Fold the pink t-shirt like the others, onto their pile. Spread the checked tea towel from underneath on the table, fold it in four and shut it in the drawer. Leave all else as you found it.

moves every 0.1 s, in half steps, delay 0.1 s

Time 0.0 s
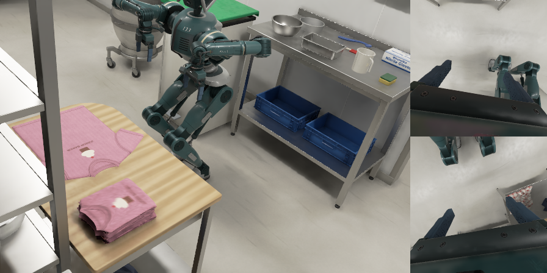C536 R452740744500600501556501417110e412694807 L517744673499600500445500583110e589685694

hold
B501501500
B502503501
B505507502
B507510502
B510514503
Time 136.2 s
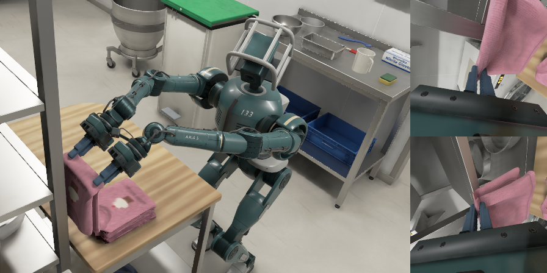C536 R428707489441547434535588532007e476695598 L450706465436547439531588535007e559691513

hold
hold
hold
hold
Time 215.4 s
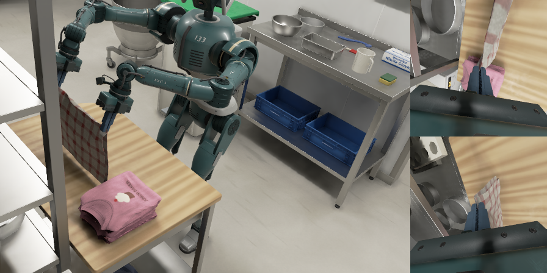C536 R387711591471591472566540563002e404665682 L442709534470591472566541563002e533668547

L500500500
hold
hold
hold
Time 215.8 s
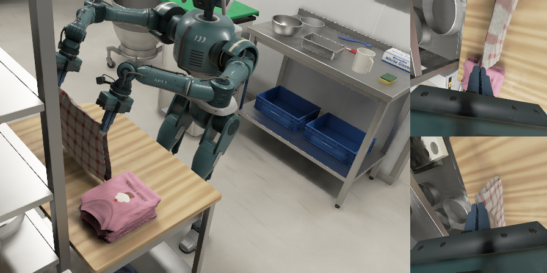C536 R387711592470591472566541563002e404665682 L442709534470591472566541563002e533668547

hold
hold
hold
hold
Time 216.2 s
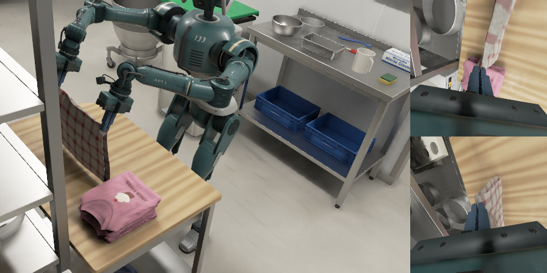C536 R387711592471591472566541563002e404665682 L442709534470591472566541563002e533668547

hold
hold
R503508503 L503508503
R509516507498500501500 L509516507
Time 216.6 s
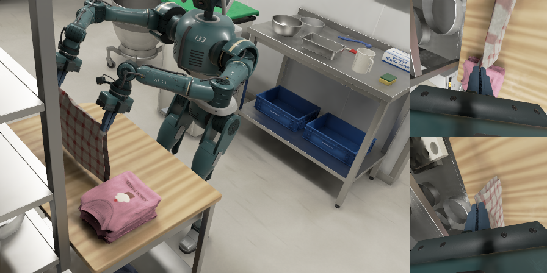C536 R387711592470591472566541563002e404665682 L442709534470591472566541563002e534668547

R514526514e494506519 L516528513498500501500
R518530519498500501500e494506524 L520532518
R523532521499500503500 L524532523499500503500
R526532524 L526530524
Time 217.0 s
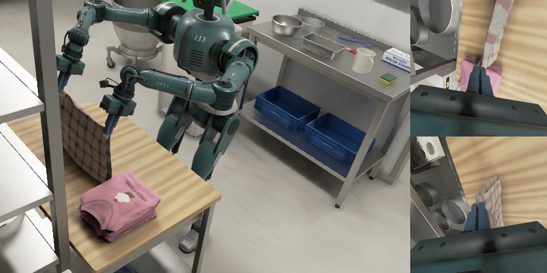C536 R391716595470591471566542563002e402667687 L445715537470591471566542563002e538671546

R529526525498500501500 L530528527
R528524528 L530526527498500501500
R528524528 L530522527
R528524528501500502500 L530522527
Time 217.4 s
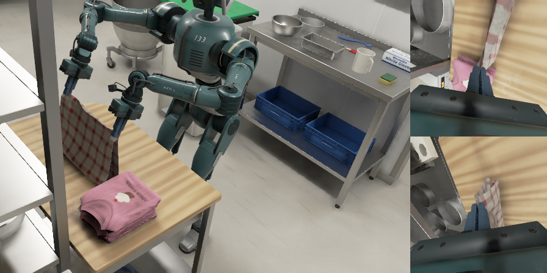C536 R397722601469590470565543562002e401669692 L452721544468590470565544562002e543673544

R530524527 L530524527500500500500
R530526527498500501500 L530526527
R529528525498500501500 L528526528
R526528524 L527528526498500501500e518506497
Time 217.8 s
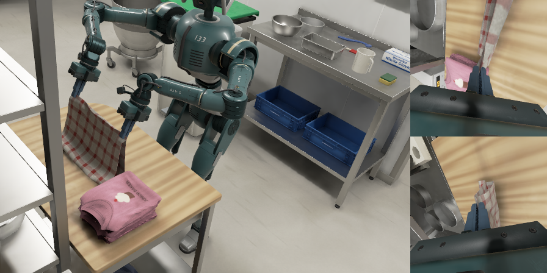C536 R403727606468590469565544562002e401672696 L457726549468590470565544562002e548676544

R526528524e499506515 L526528524e515504499
R526530524e497506514 L526528524
R524528525498500501500e499508513 L526530524
R524530525 L526530524
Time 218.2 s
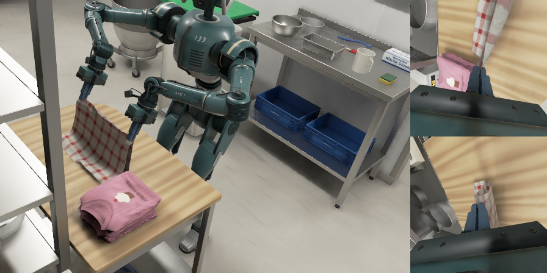C536 R408733611468590469565544562002e401674699 L463732554468589469565545562002e551677543

R526530524 L526530524499500503500
R526532524501500502500 L524530525
R526532522499500503500 L526530524
R526532522 L526532524
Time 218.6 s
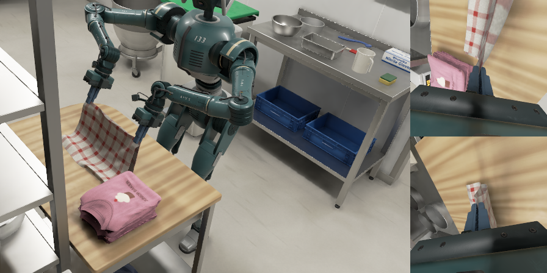C536 R413740617467589469564545562002e400677702 L468738560467589469564546561002e554681543

R526532524 L526532524
R524530525 L524530525498500501500
R524530523 L526530524
R524532523499500503500 L526530522
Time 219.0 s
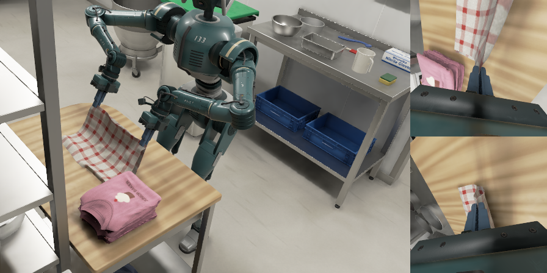C536 R419746622467589468564546561002e401681704 L474745565466589468564547561002e556685544

R524532523 L526530522
R526530524 L526530524
R526530524 L526530524498500501500
R526532524498500501500 L524530525
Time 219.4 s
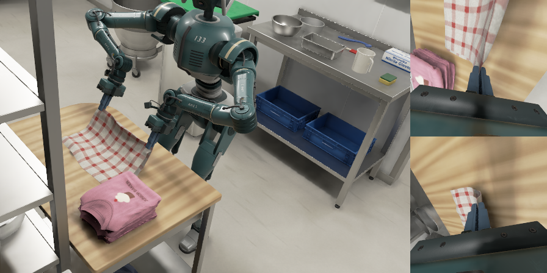C536 R424753627466588468564547561002e401685705 L479751570466588468564547561002e558689544

R526532524 L526532524499500503500e506514504
R524530523 L524530523
R526530522 L526530522
R526532524499500503500 L526530524498500501500
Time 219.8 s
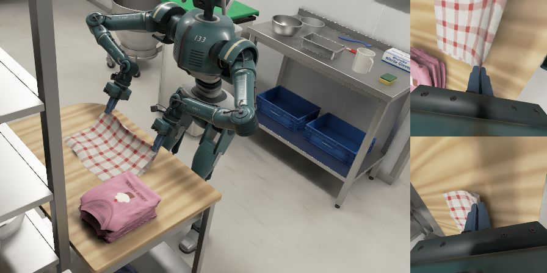C536 R429759632466588467564548561002e402690706 L484758575465588467563548561002e559692545

R524532525 L526530524
R524530523 L524530525
R526530522498500501500e506520498 L524532525
R526530522 L524530523498500501500
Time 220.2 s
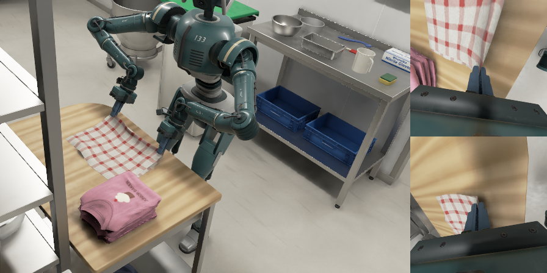C536 R435766637465587466563549560002e404695706 L489764580465587466563549560002e560697547

R520526518 L522524518
R514518514 L516518513
R507510508
R503504503
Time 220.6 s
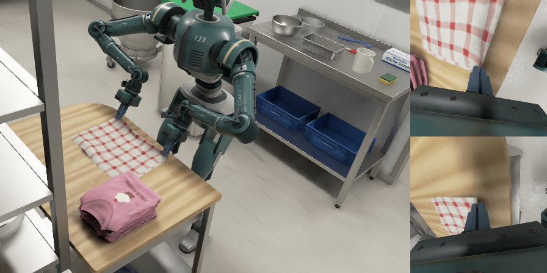C536 R439770641464587466563550560002e404698707 L493769584464587465563550560002e561701548

L500500500
hold
L500500500
hold
R501500502500500500515 L500500500500500500515
R504500505504500499500 L503500503504500499500
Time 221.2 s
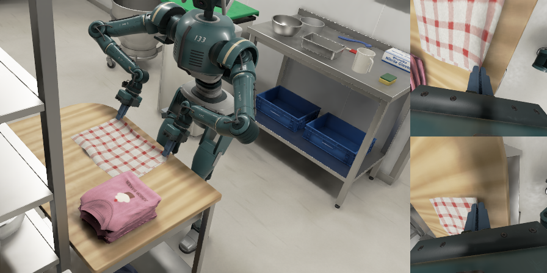C536 R439771641464587466563549560002e404698707 L494769584464587465563550560002e561701548

R507500508507500495525 L509500507507500495524
R512500510509500490500 L513500512509500490500
R516500515510500488500 L516498515510500488500
R519498516510500488500 L518498519512500487500
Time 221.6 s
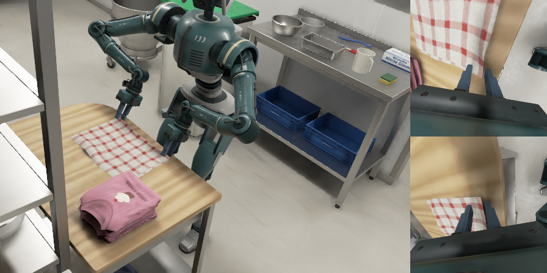C536 R441771643469590470565543562029e404697707 L495769585469590470565543562029e561700548

R516498515512500487500 L517498517512500487500
R513498512512500487500 L513498512512500487500
R507496508512500487505 L507496506510500488505
R503492503510500488500 L503492501510500488500
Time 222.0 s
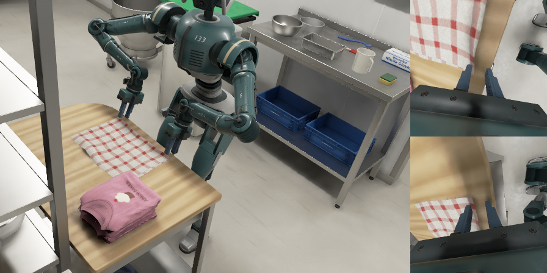C536 R444770646477595478569531566029e404695707 L499769589477595478569531566029e561698547

R500488500510502488505 L501488502510502488504
R499482498510504488500 L500482500510504488500e491474493
R501478497508504488503 L497480499508504488500
R501478497507504491500 L497478497509504490500
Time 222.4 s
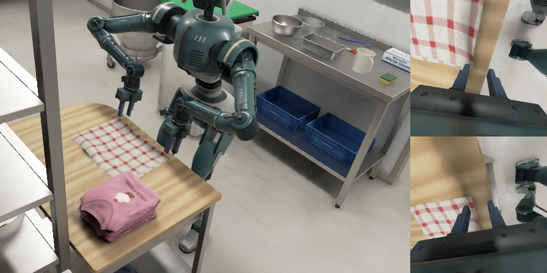C536 R444767646486598486572520566040e403691707 L499766589486598485572521566037e559694546

R499478498507504491500 L497478499508506493505
R499478498506506493500 L497476497506506493500
R499476498504506494504 L497476497504504494500
R501478497504504494500 L497478497504504494500
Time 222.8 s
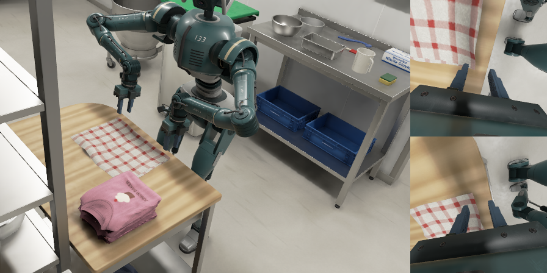C536 R444762645491599491576513564044e402689706 L498761588491599491575513564042e559690545

R499480496505504496500 L497480497505504496500
R499484498503504497500 L497484497503504497500
R499490498 L497490497501502497503
hold
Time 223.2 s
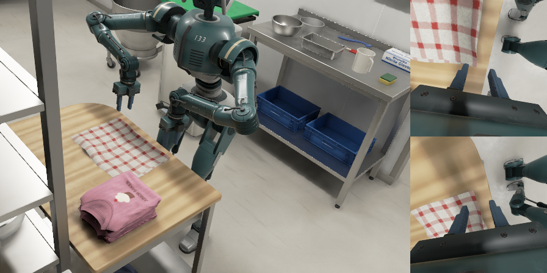C536 R444758645494600493578509562044e402687706 L498757588494600494577509563042e559688544

R500498500502500499500
hold
R500500500
Re499492496
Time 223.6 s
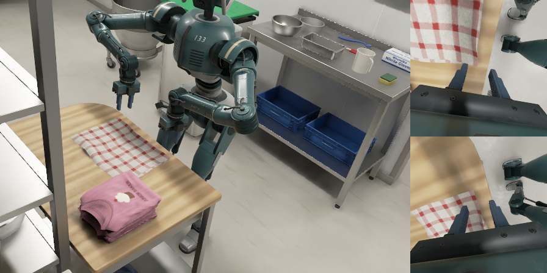C536 R444758645494600494578508562044e402687706 L497757587494600494578509563045e558688544

hold
hold
hold
R502500495500506500500 L487498494502508499500
